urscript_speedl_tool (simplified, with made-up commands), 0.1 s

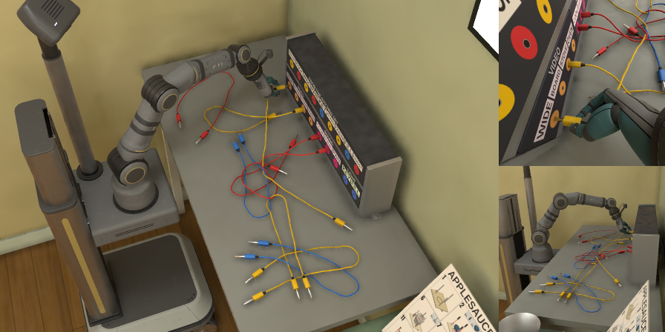R 65 1515 1602, 54 59 60, 13 64 -76, 3, tips 13 29 104, 13 52 105, 6 38 52. Base. Camera 1580, -2 77 64, 100 2 0

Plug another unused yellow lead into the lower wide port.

speedl(in_tool([0.007, 0.001, 0.008, 0.00, 0.00, 0.00]), a=5)
rq_move(255)
set_thumb([-0.002, 0.021, -0.011])
set_index([0.005, -0.014, -0.009])
set_middle([0.000, 0.000, 0.000])
set_base([0.000, 0.000, 0.00])
